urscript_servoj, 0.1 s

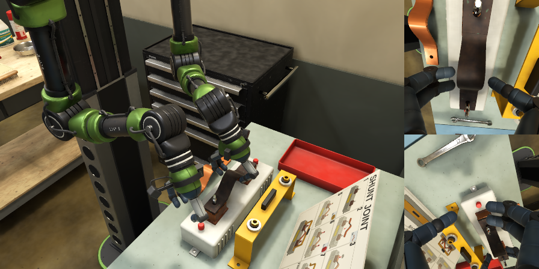R joints -6 -13 126 -17 -76 -156, 428 -219 1058, 0 0 -100, -94 34 0, 42, tips 0 -30 129, 12 29 131, -12 29 131. L joints -40 -2 106 -25 -73 -140, 430 -13 1001, -2 0 -100, 100 0 -2, 48, tips 0 33 130, 12 -32 131, -12 -32 131. Torso joints 816. Base. Camera 755 -584 1683, -47 63 -62, 81 58 -2
servoj([-0.0960, -0.2330, 2.1986, -0.2892, -1.3235, -2.7223]) # right
rq_move(171) # right
set_thumb([0.000, -0.030, 0.129]) # right
set_index([0.012, 0.029, 0.131]) # right
set_middle([-0.012, 0.029, 0.131]) # right
servoj([-0.6905, -0.0339, 1.8442, -0.4280, -1.2826, -2.4390]) # left
rq_move(158) # left
set_thumb([0.000, 0.033, 0.130]) # left
set_index([0.012, -0.032, 0.131]) # left
set_middle([-0.012, -0.032, 0.131]) # left
set_torso([0.816])
set_base([0.000, 0.000, 0.0000])

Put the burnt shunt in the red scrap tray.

servoj([-0.0969, -0.2327, 2.1986, -0.2897, -1.3239, -2.7228]) # right
rq_move(172) # right
set_thumb([0.000, -0.031, 0.129]) # right
set_middle([-0.012, 0.028, 0.131]) # right
rq_move(170) # left
set_thumb([0.000, 0.029, 0.130]) # left
set_index([0.012, -0.028, 0.131]) # left
set_middle([-0.012, -0.028, 0.131]) # left
